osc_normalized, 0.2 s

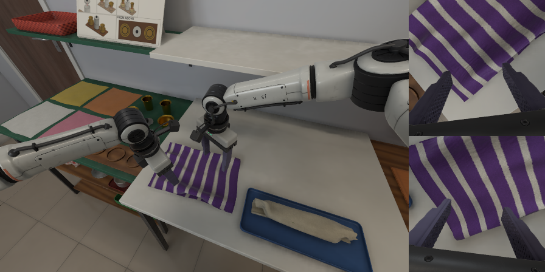R 519 -119 874, 4 -4 -100, 85 53 1, 84. L 495 52 874, 17 -15 -97, -87 -49 -7, 83. Base. Head -10 45. Camera 150 -14 1373, 70 -12 -71, -17 -99 0

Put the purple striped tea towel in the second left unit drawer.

[0.075, 0.058, 0.002, -0.012, 0.007, 0.176, -0.26, -0.047, -0.065, 0.003, -0.052, -0.020, 0.184, -0.25, 0.000, 0.000, 0.000, 0.000, 0.000]
